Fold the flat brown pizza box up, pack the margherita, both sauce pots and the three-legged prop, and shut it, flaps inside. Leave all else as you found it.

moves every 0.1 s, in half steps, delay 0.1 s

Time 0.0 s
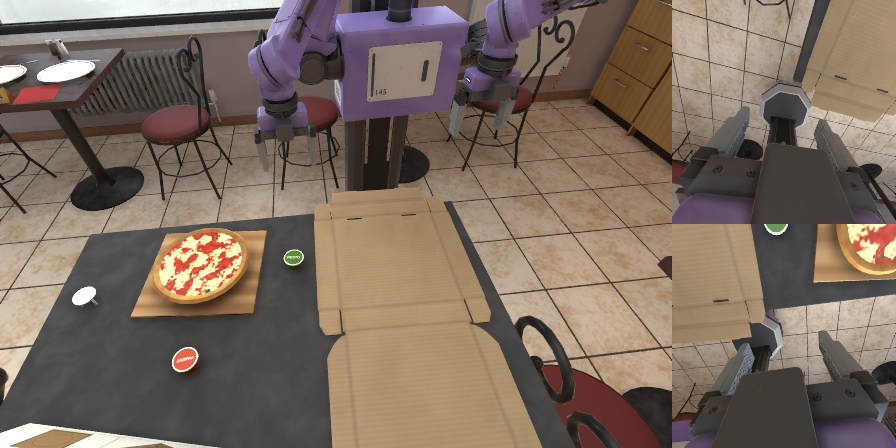C546 R472613408500600500401500484094e504521476 L576602420500600500401500484094e641541472

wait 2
L500500494497498500500
L499500484493498501500
L500500473486496502500
L498500462479494503500
L497498449471492507500
L495496437466490510500e507502505
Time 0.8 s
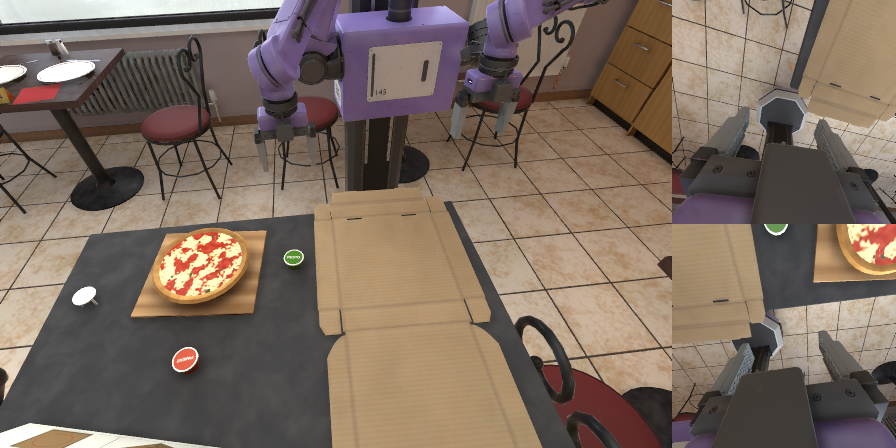C546 R472613408500600500401500484094e504521476 L576602416499600493402498482094e642541472

L492490429460488512500e508500506
L489482422455488516500e508500509
L483472416451490520500e512504508
L476462414446492524500e512506508
L468450413443494530500e514504509
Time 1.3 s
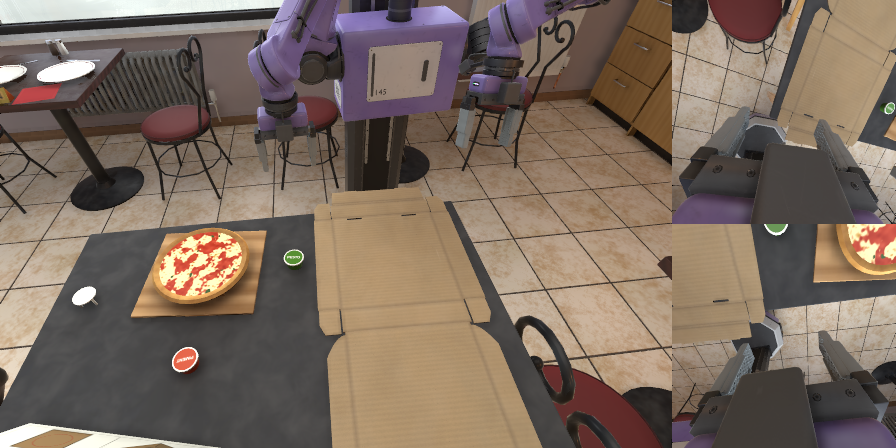C546 R472613408500600500401500484094e504521476 L574599401492593465404483477094e643541473

L460440417441498537500e514506509
L453426427442502544500e517506509
L444418440446510548500e518508511
L434410460449518551500e518508511
L426406481452526554500e518510511
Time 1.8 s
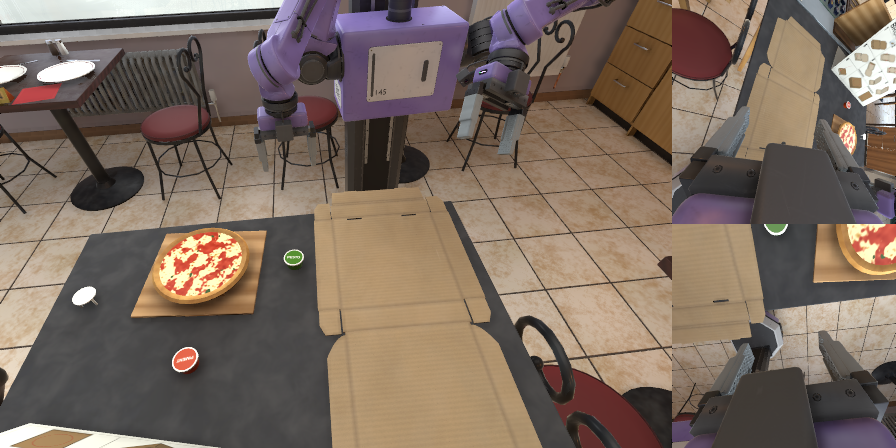C546 R472613408500600500401500484094e504521476 L566587384471567431414451489094e646542475

L420404507459536556500e519510512
L416408535466546555500e521510511
L416416562473556551500e521510511
L419430589482564546500e521512511
L427448614491572538500e521514511
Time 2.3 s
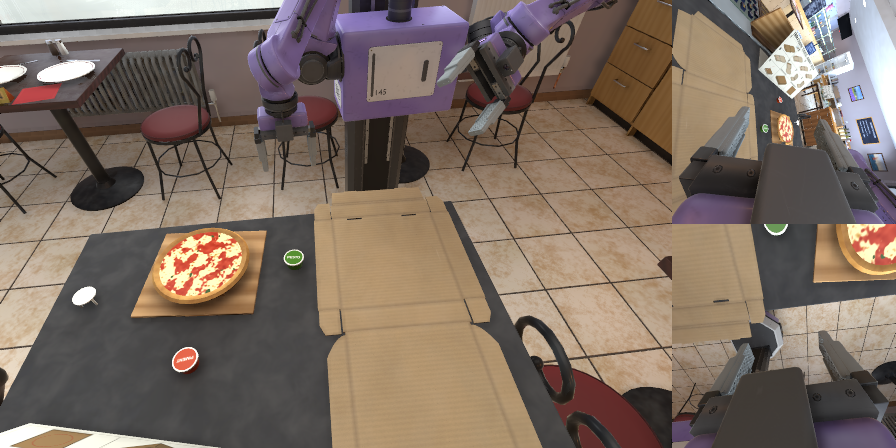C546 R472613408500600500401500484094e504521476 L549567385434527430442423526094e649544477

L440468637501578528500e521514514
L457490652510582518500e519514512
L479512659520582501500e519514512
L500536656526578484500e518514511
L525558642530568468500e518514511
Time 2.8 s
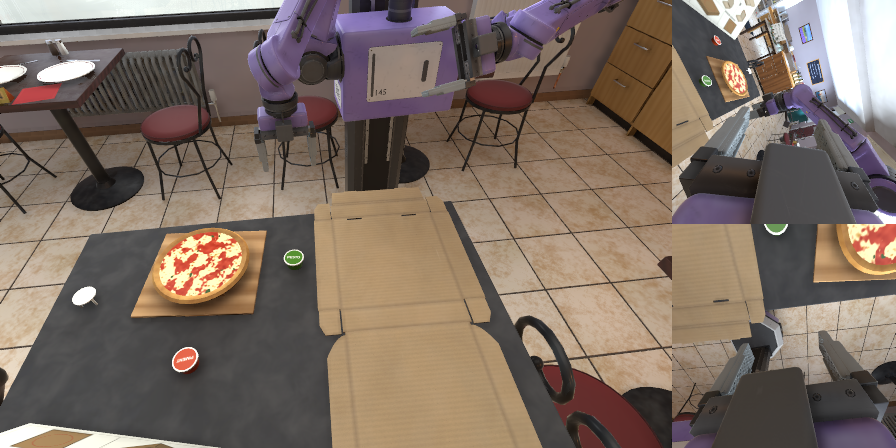C546 R472613408500600500401500484094e504521476 L537561417402512482481413546094e654547481

L546576620534556454500e515512511
L564586595533542441500e514512509
L578594569530530432500e512510508
L590594546526516428500e512510508
L601592525522504423500e510508508
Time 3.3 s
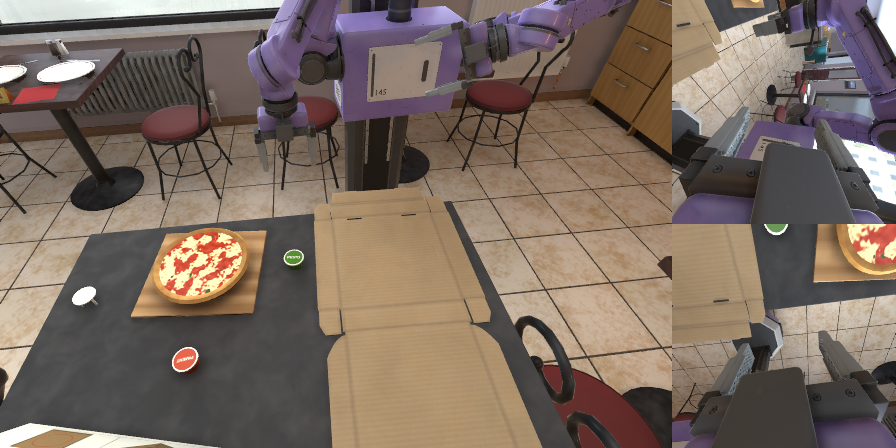C546 R472613408500600500401500484094e504521476 L548578439414545522463413534094e658550483

L609586507515492422500e511508509
L615578493510484421500e510508508
L616568482504476424500e510508508
L616558474502470428500e507508507
L612546466496468433500e505506506
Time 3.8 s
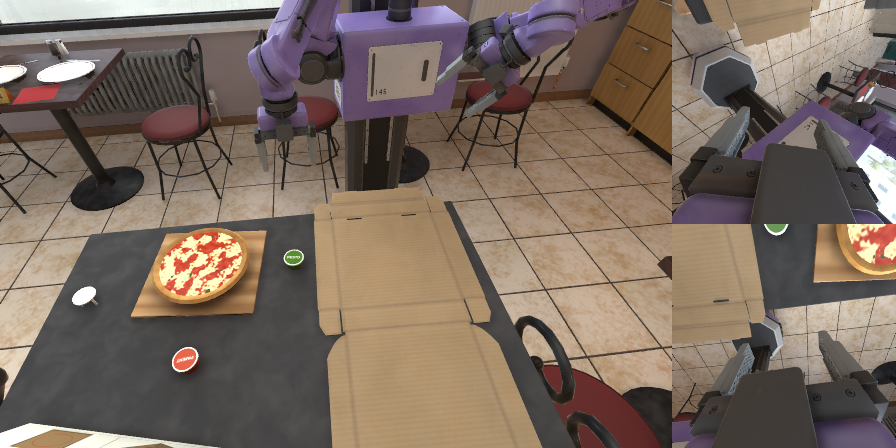C546 R472613408500600500401500484094e504521476 L569594440444579524424439522094e660552485

L607534463493466439500e505506506
L600524464490466444500e505504506
L592516465488466451500e504504504
L581508467487470458500e504502504
L571502471486474464500e504502504
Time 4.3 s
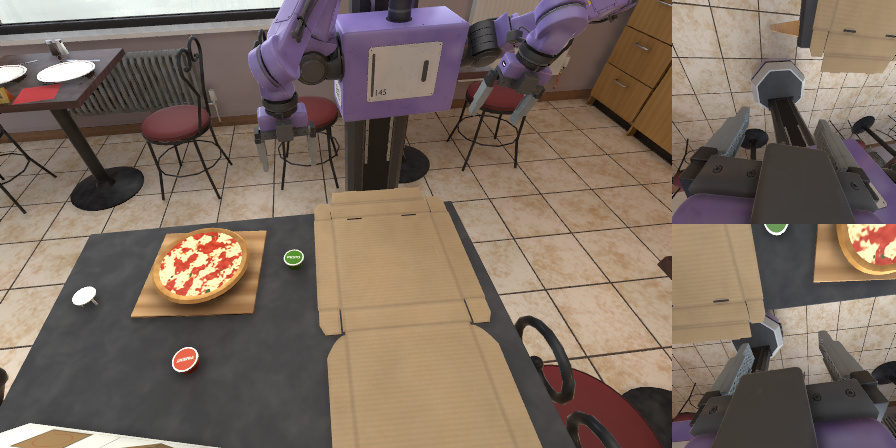C546 R472613408500600500401500484094e504521476 L591602433479597511402479501094e662554487

L556500476487478471500e503502503
L543500482491482478500e501502501
L529498487494486484500e501502501
L517498492
hold
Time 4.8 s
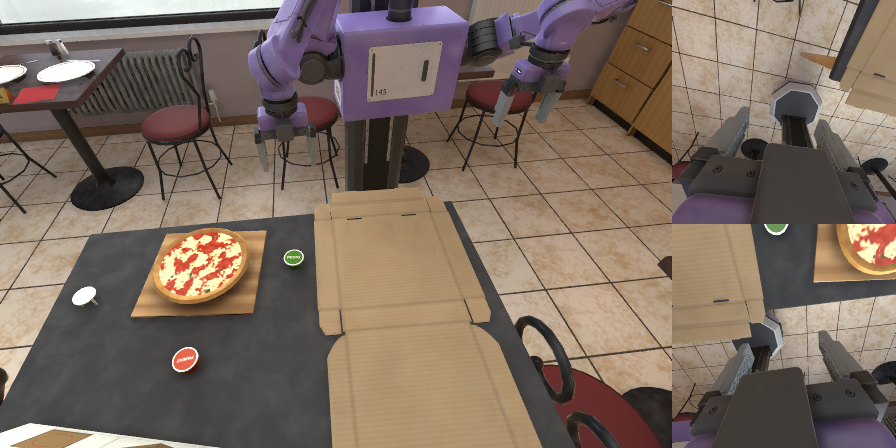C546 R472613408500600500401500484094e504521476 L603602428498600501401498486094e663554487

hold
L500500500
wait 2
B501500497
B503500484
L500500500 B507500466
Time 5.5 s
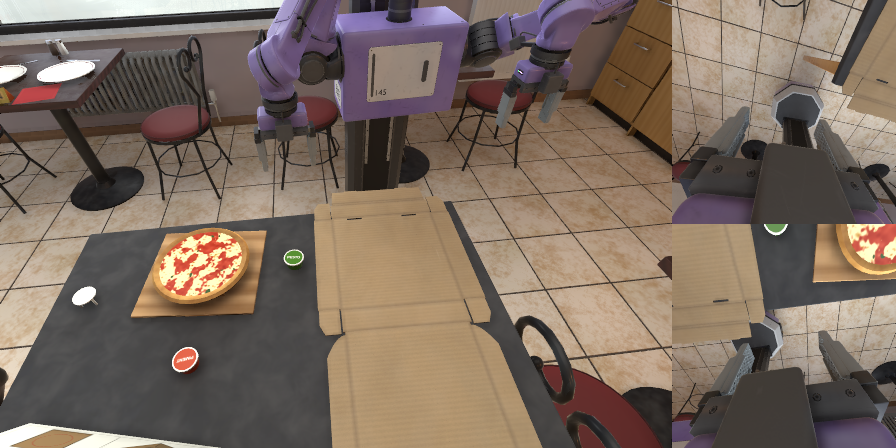C546 R472613408500600500401500484094e504521476 L604602427500600500401500485094e662554487

R497502500 L497500497 B511499448
B513499441
R496502498 B513499444
B510500459
B505500478
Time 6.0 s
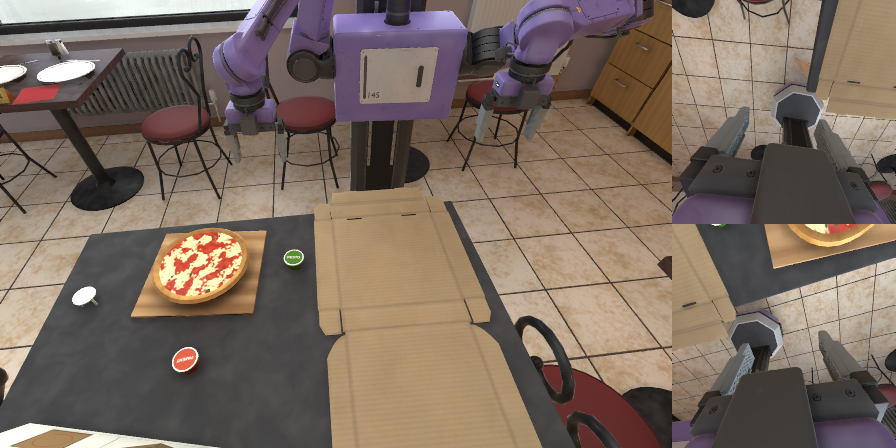C546 R452614417500600500400500503094e497521478 L586602410500600501400500503094e654554458

hold
R504496502 L505498506
R503498500 L503500503
hold
hold
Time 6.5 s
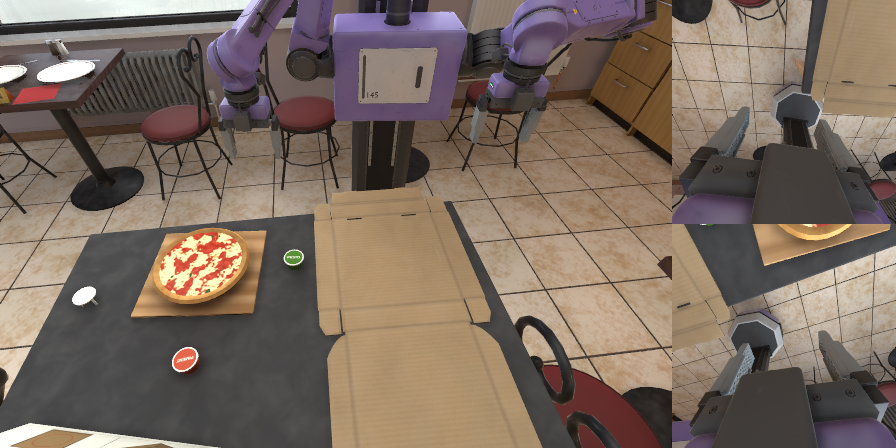C546 R452613418500600500400500504094e496521478 L585602410500600500400500504094e654554457

hold
hold
R513508494500464500464e496500498 L493512498500532500464
R525518483500428500500e487498498 L485526492500564500500
R537526475500398500500e476494497 L478536488500590500500
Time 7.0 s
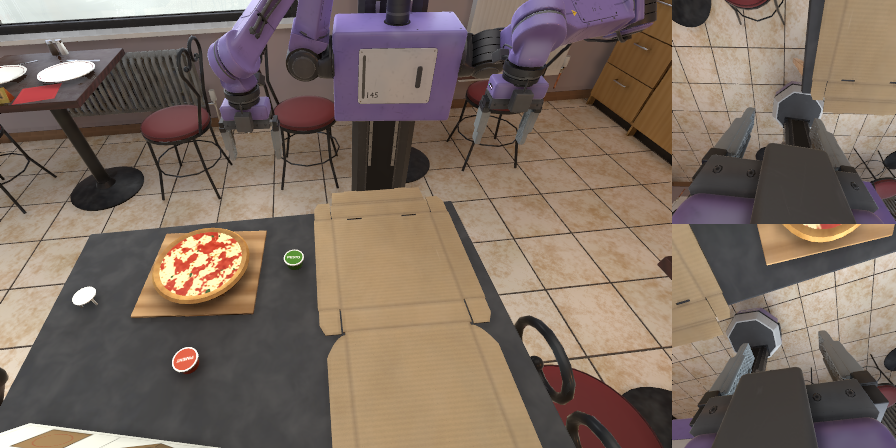C546 R453614417500600500400500494080e496521478 L585603410500600500401500513064e654555457

R538526474500392500500e466492498 L477540486500596500500
R540526475500390500500e461492495 L475538487500596500500
R538524477500390500500e456494493 L475538490500596500500
R538526477500390500500e455496489 L475538490499596501500
R538526474500392500500e454498488 L475538487499596501500
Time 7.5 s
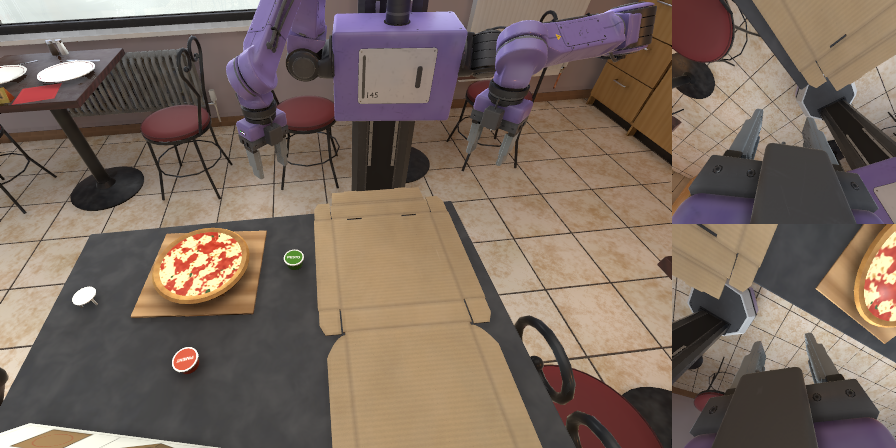C546 R462620411500600500442500418058e487519476 L579612407500600501439500579058e652563448

R538526474499392499500e454502485 L477538486499596501500
R540524472499392499500 L477538486499596501500
R540526475499392499500 L477540489499598501500
R543526472497392497500 L474540489497600503500e490548474
R543528472496392496500 L472542487494604503500e487550474
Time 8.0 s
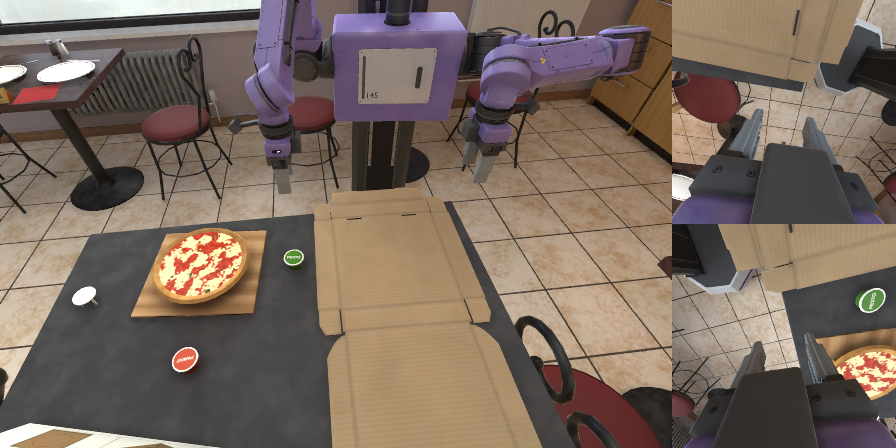C546 R469625406500600500512500401058e479520473 L574619405500600500500500600058e650570443

R544530471495392494500 L472544484494606503500e489556475
R545530470495392494500 L471546486494608505500e490556480
R545530470495392494500 L472546487496608504500e488558481
R545530470495392494500 L472546487494608505500e488560484
R544532471495394494500 L472546487494608505500e485558484
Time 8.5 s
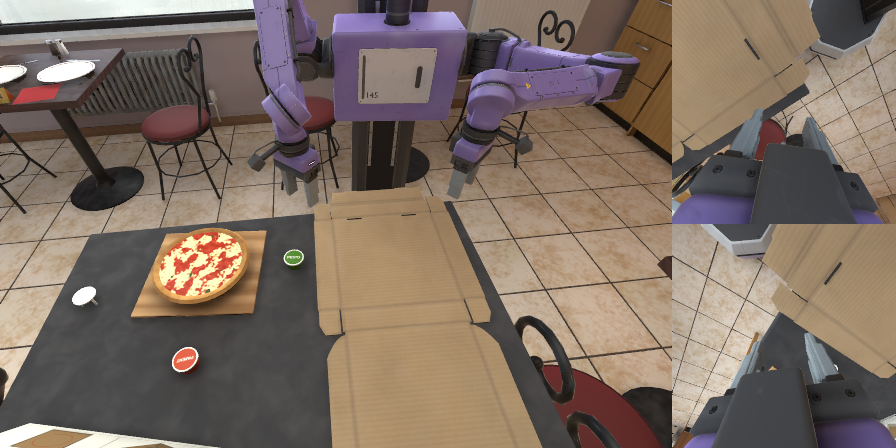C546 R479632400504600499580496441058e467524466 L568629402496600498572504570058e647581437

R543536472495400494500e467524473 L472548487494600505500e485558486
R539542478496412496500e468540453 L475552490496588504500e485556489
R533550483496436496500e478538452 L479560492497564503500
R525558491499462499500 L485564495497540503500
R513560496499484499500 L487562498499518501500
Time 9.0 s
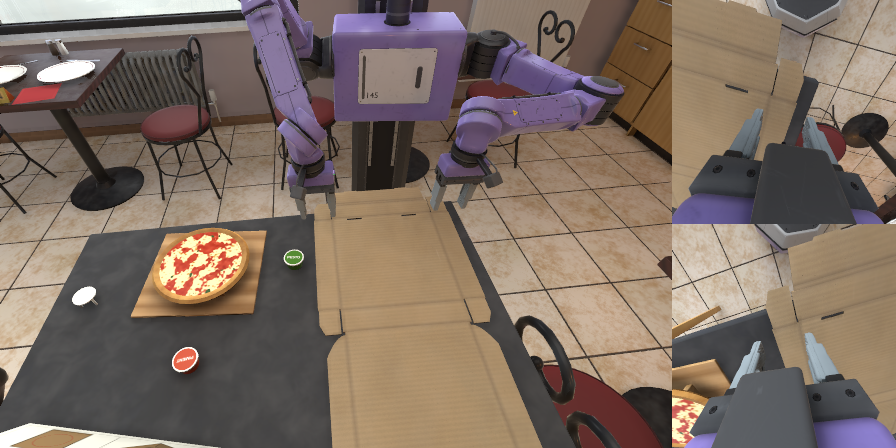C546 R488640395508600501600492502058e459532456 L563640399492600500599508511058e643593434

R507550499 L493552501
R503532500 L496532501
R501514501
hold
R501510501501500499500
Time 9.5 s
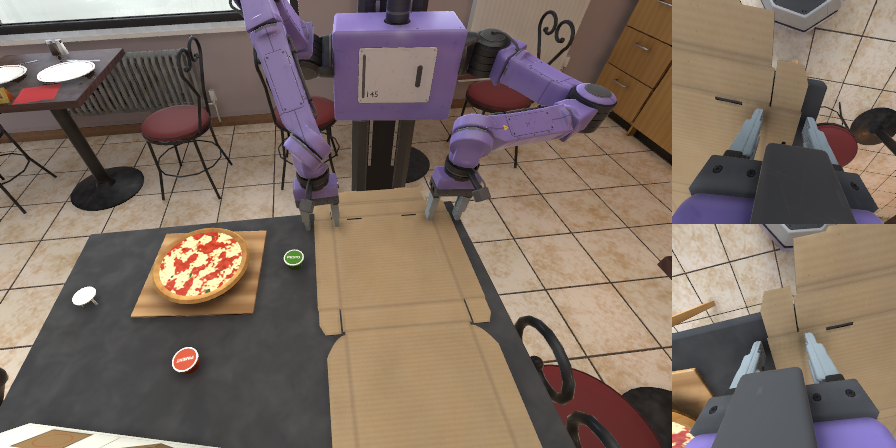C546 R489648394508600500599492507058e460536450 L562648399492600499599508506058e642598434

hold
R503508500502500496500 L497508500
R517504501502500490500 L483504499501500507500
R531500502502500487500 L470500497499500511500
R534498502 L469500498501498513500
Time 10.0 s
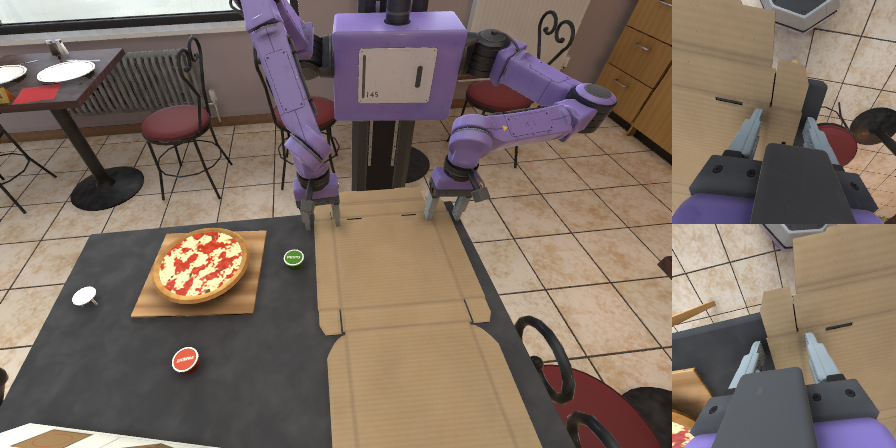C546 R490647394509600500599491507059e460536450 L561647399492600499599508506059e642598434

R523500501500502492500
hold
L487502501
R512502508 L485502508
R510502518500500494506 L485502519500500506506e504512504
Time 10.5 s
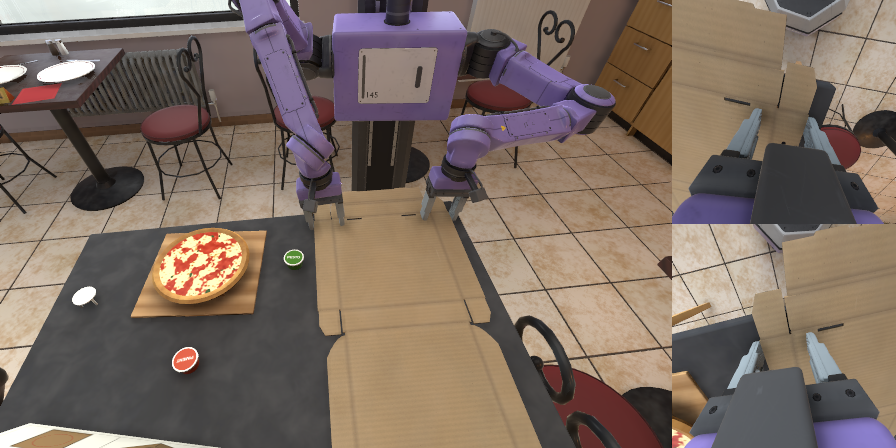C546 R492647395511599501599489507062e460536450 L559647399490599499599510507062e641598433

R508502536500498494500 L482502540
R506502554502498493500 L480502561501496507500
R503500570502496493500 L477502580
R503500575 L476502584501496507500e515506511
R505500574502496493500 L476500584501496507500e510504508
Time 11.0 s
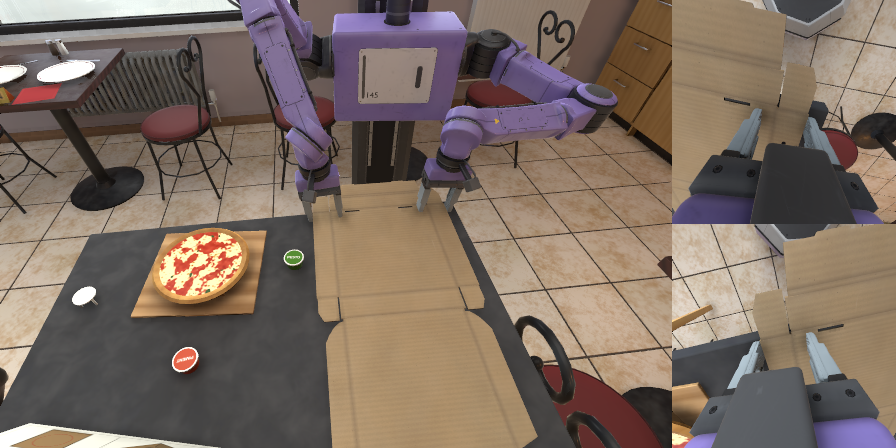C546 R490647403510599500599490508062e458533454 L558647408490599498599510507061e643598434

R506500567 L478500577e508504506
R509500546 L480500556502496509500e504504504
R511500525 L484500530e500506503
hold
hold
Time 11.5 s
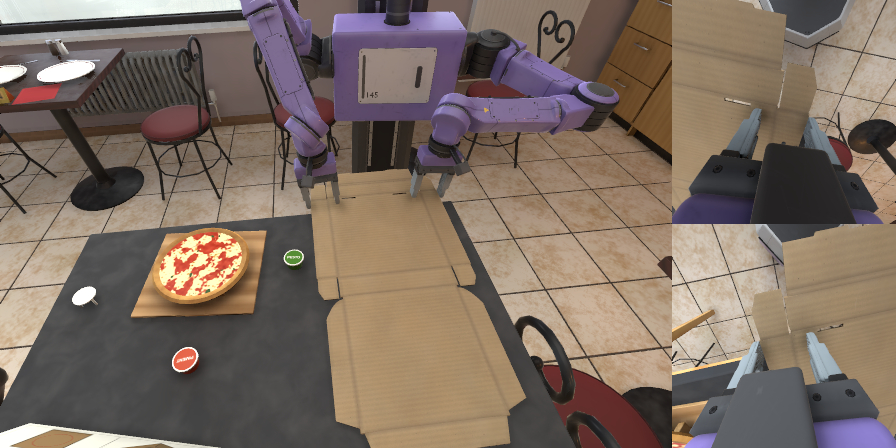C546 R489647413511599501599489510062e456529461 L556647420490599498599511509062e644598435

R504500499 L497500500
R496502498501500489500 L507502499499500511500
R494506497503502479500e423534504 L509506498499500520500
R496510498503502470500e393554507 L506510497499500528500
R500512500505502463500e373574512 L499512499498500537500
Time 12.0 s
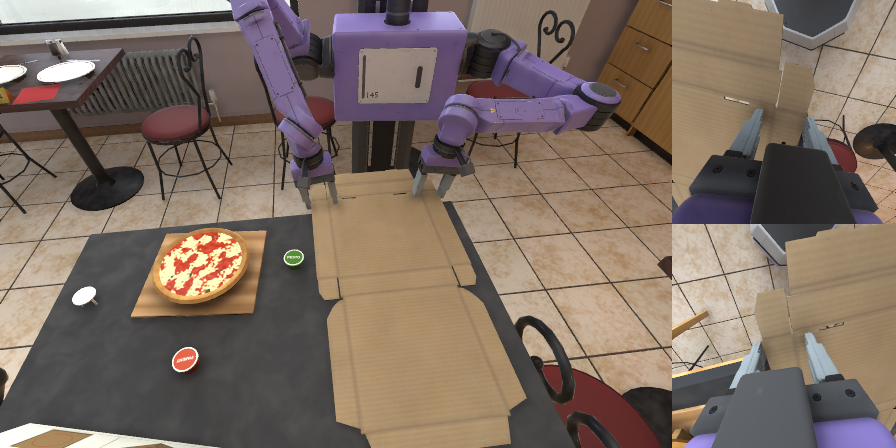C546 R488648413518598502598482509058e452531461 L557648419482598498598518509058e647599438

R504510502503500462500e379582518 L494510500498500540500
R514504504503500468500e409572515 L486504499497500532500
R521500503501500477500e446550508 L480498499496500522500
R520496501e476524503 L482496498498500513500
L486498499500500506500
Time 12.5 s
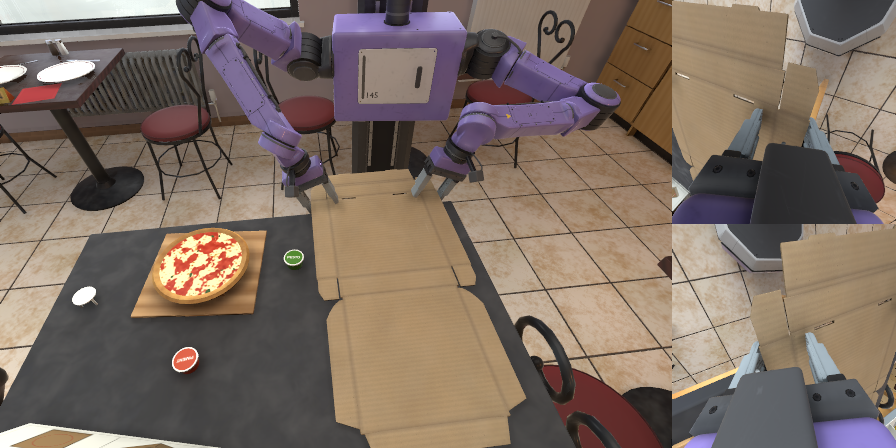C546 R490649413539592504591461509061e429547464 L555649419461592496591540508061e656605448

R514498501500500506500 L489498499502500493500
R513496502499500517500e536470486 L487496501502500482500
R513494502499500525500 L487494501503500476500
R514494501497500527506 L487492501503500473506
R515494502496500528500 L487492501501500472500
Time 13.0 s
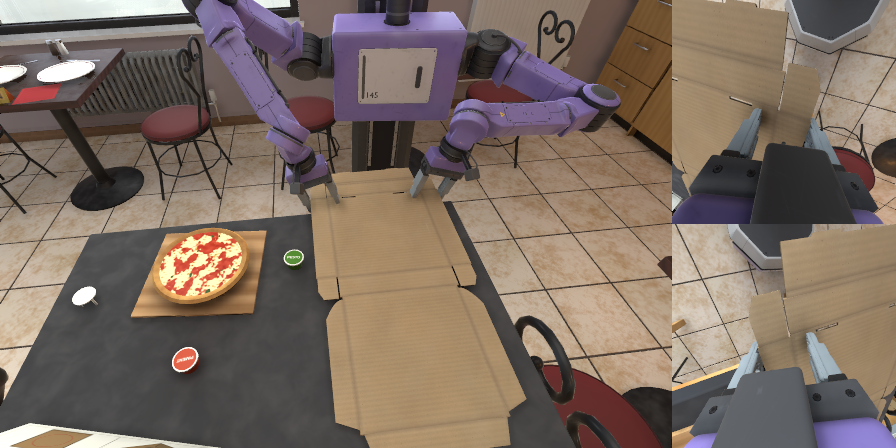C546 R490648413526597503596474509062e436541462 L555648419474596497596526509062e650602442

R517492504497500530500 L486490502502500469500e439476444
R517490504497500532500 L486490502503500468500
R520488501497500530500 L483488499502500469500
R526484496499500523500 L479484492501502477500
R533478489499502511500 L477478483
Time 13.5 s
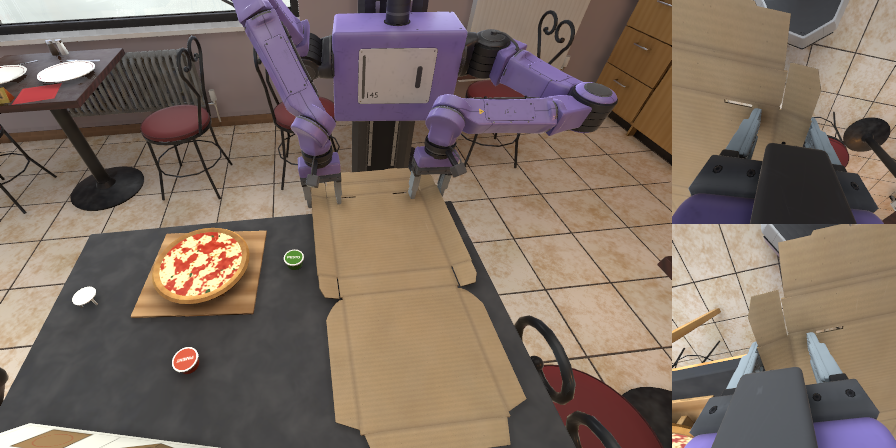C546 R490646413502600500600498509062e455531460 L555646418498600499600502509062e639595431

R538476479502504496500 L473472470500504503500
R543476470501504483500 L472474457499504514500
R543480458501506475500 L473476446499506523500e507522505
R545482454500506470500 L476480441499506528500
R548488452502506466500 L476486438498506534500
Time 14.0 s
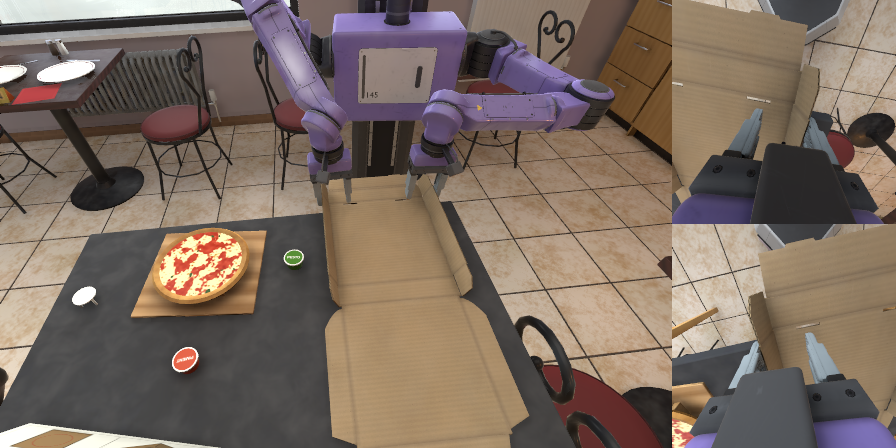C546 R498641407510599501599490506059e453533458 L550641410490599500599510506059e637595430

R551490452502506463500 L476490441498506537500
R552496459502506463500 L467496449497504535500
R554498467499504466500 L461498460497504532500
R542500481500502476500 L467500476497502524500e497532506
R526500493
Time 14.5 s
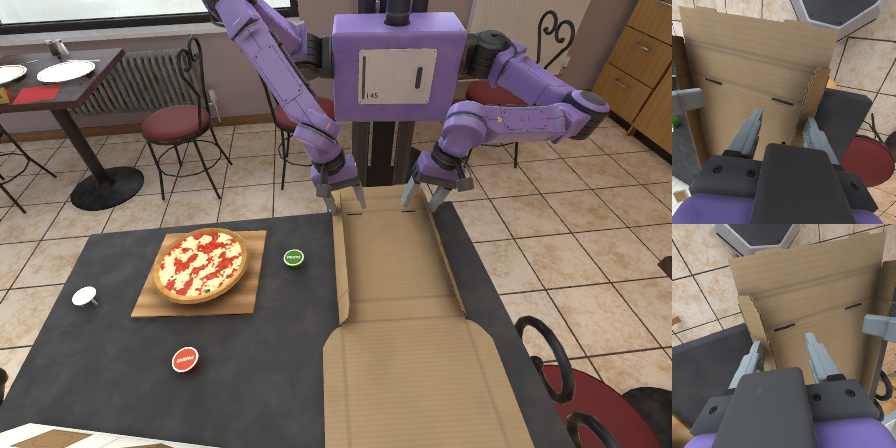C546 R507640399532595501595468503059e445542453 L545640400468595499595532503059e638602432

R513500499
R504502502499500499500 L500502500501500501500
R483498499500502508500 L520496501502500490500
R460492501500500518500 L544492504502500482500
R446498511504500529500 L557496513506500471500
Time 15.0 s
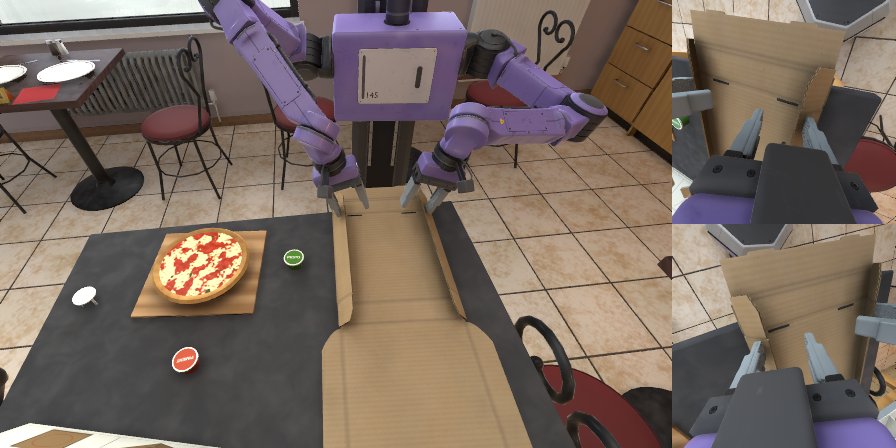C546 R506639398531595501595469503058e445542453 L545639399468595499595532502058e639603433

R446504524510498532500 L555504526512502468500e500466494
R455514546519498534500 L543514548522502467500e492476491
R461518565528496531500 L535518566529504469500
R468522578534496529500 L528522579534504472500
R472522579534496526500 L524520581535504474500
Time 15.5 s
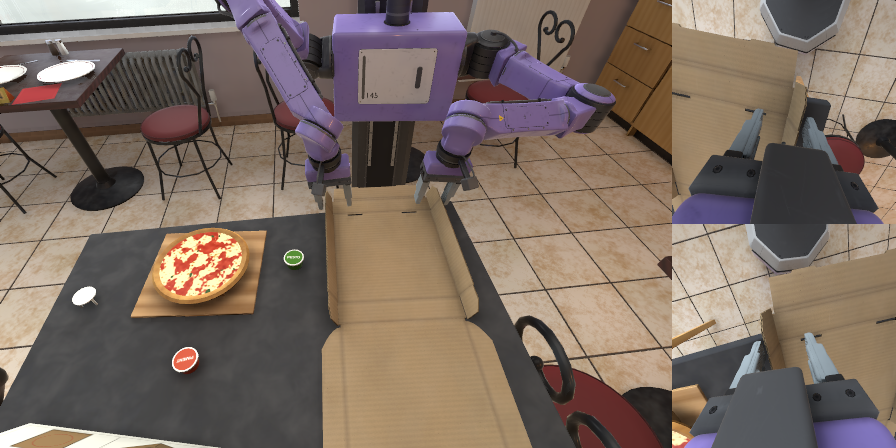C546 R496641406509599513599490502058e451536454 L556641408489599511599510503057e639596432

R481514557525498518500 L515514559526502482500
R490506531 L510506532
hold
hold
R500500500 L500500500
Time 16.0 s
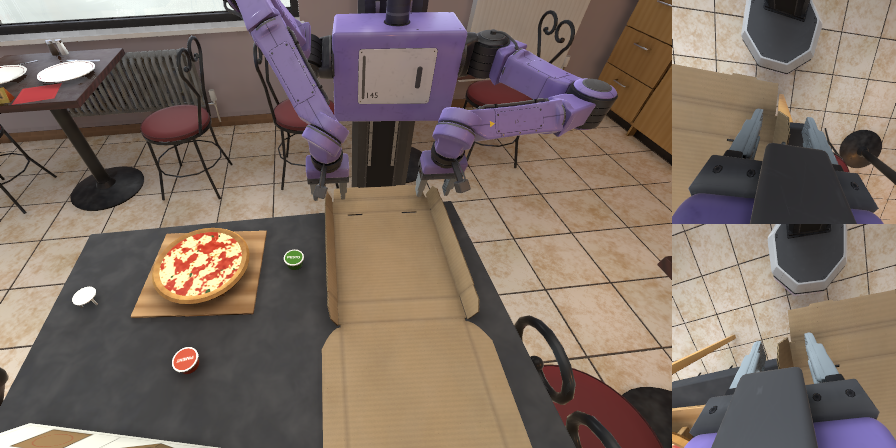C546 R493643415499597526600500503058e455536453 L558643417499597525600500503057e638593431

R500500500500500500460 L500500500500500500460
R504502502500500500460 L494500503500500500460
R508502503500500500460 L490500504500500500460
R511502503500500500483 L486500505500500500472
R513504502501506501500 L484500503501494499500
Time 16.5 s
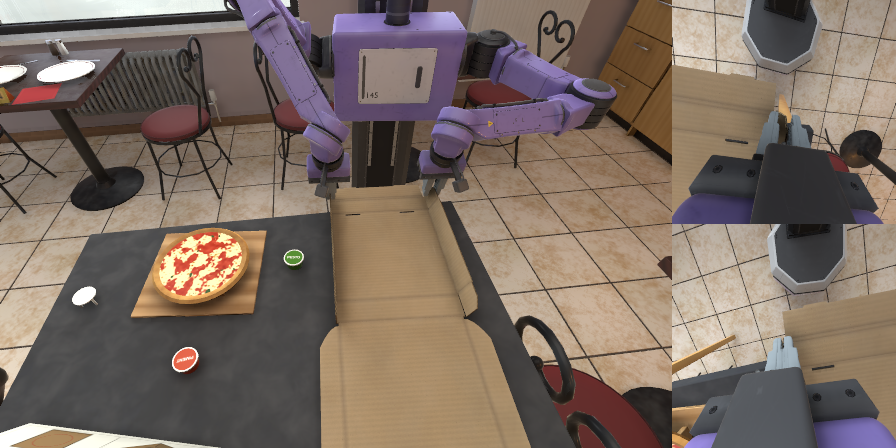C546 R494643416499597525600500503002e456535453 L557643418499597525600500503009e637593430

R520504501501534501500 L477504499501466499500e494504497
R531504496501566501500 L469504493501434499500e500504500
R540504491501590501500 L462504488500410500500e506502503
R540504485500600500500 L461504481500400500500e506496503
R538504477501602499500 L463504474500398500500e508488503
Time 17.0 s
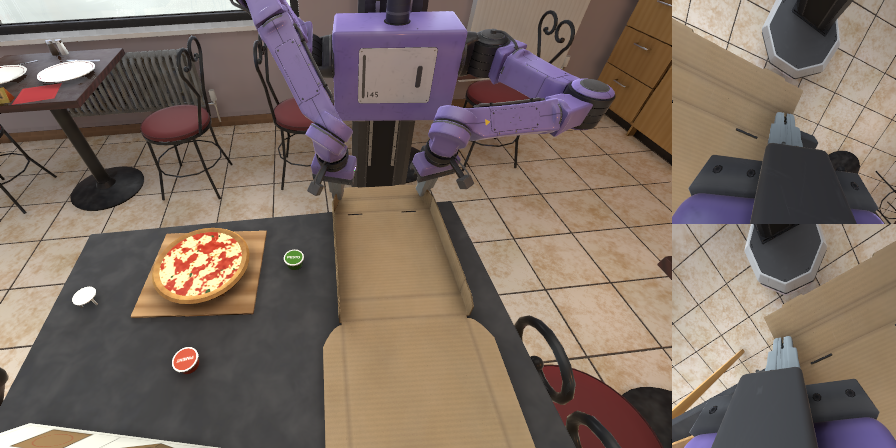C546 R500643415510597523591500459002e461533453 L550643416488597523589500546002e636593430

R534504472501602499500e533488510 L469504469501398501500e508488503
R529504466500604500500e538486509 L472504463501398501500e508488503
R523504463500604500500e541484509 L479504459500396500500e507486505
R516506458499604501500 L484504455500396500500e506484503
R509506457500604500500 L491504454500398500500e506480503
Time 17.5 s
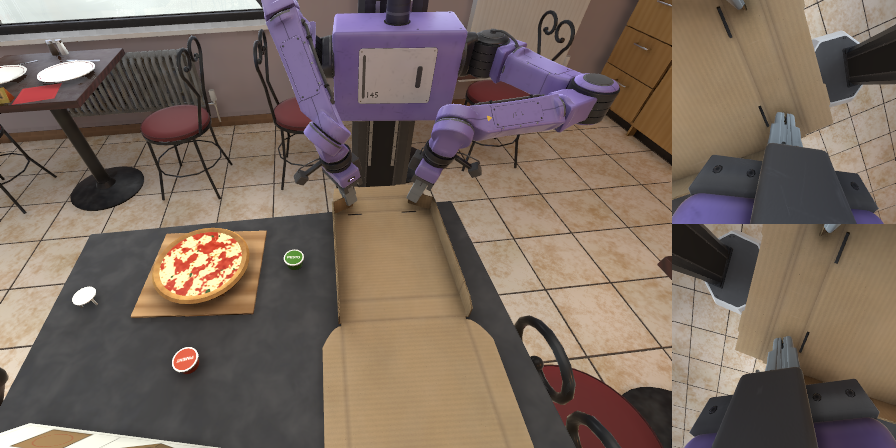C546 R507643408524597510538500408002e468530455 L544643409475596509533500594002e637590430

R504506456501604501500 L498506453500398500500e506480503
R495506456501604501500 L504506453499398499500e501474501
R488506457500604503500 L511506452500398497500e497472500
R484506458500602503500 L516506456500398497500e497470500
R477506462500602503500 L523506457501398499500e499468501
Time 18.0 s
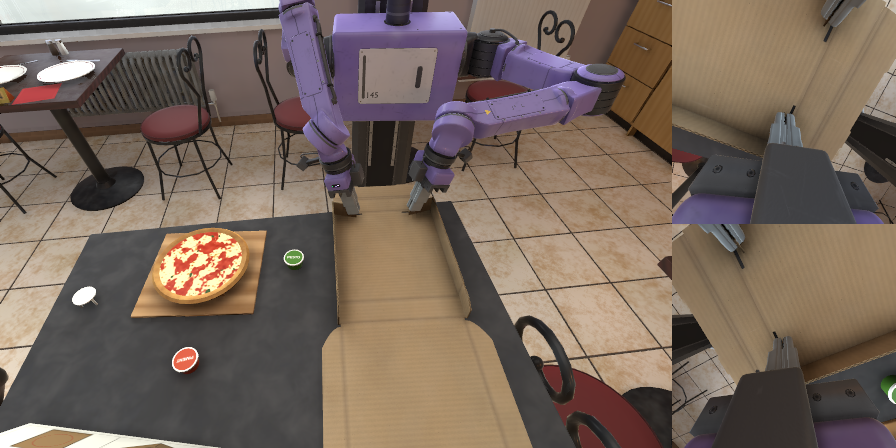C546 R508643399526596492471500404002e476528457 L544643401475596491466500594002e638585431

R471506464501602501500 L529506460501398499500e494470500
R466506468501604501500 L533506465501398499500e490468498
R465506473503598503500 L536506471501404499500e490472498
R474506483503568503500 L527506479501432499500
R485506492504536502500
